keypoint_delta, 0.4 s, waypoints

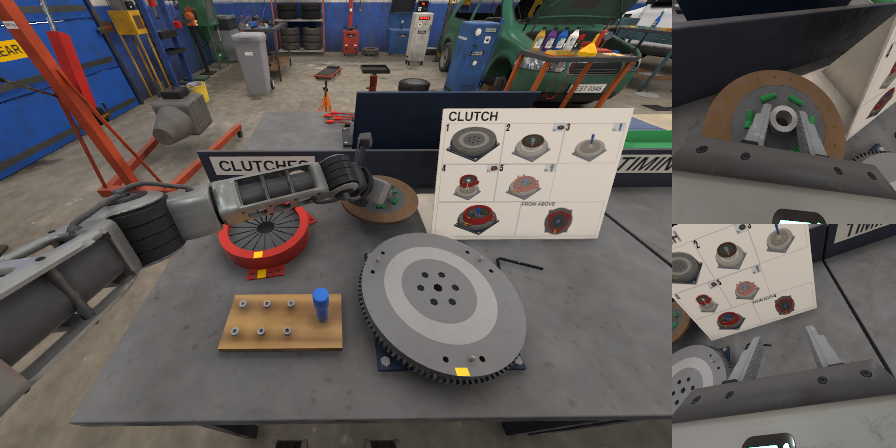R 530 206 220, 7 64 76, 100 0 -9, 60. L 110 344 476, 51 59 63, 78 -1 -63, 35. Base. Head 0 44. Camera 438, 0 70 72, 100 0 0

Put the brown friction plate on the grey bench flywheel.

R500500499500500500500500500 L527473371522498456558497461 E500500
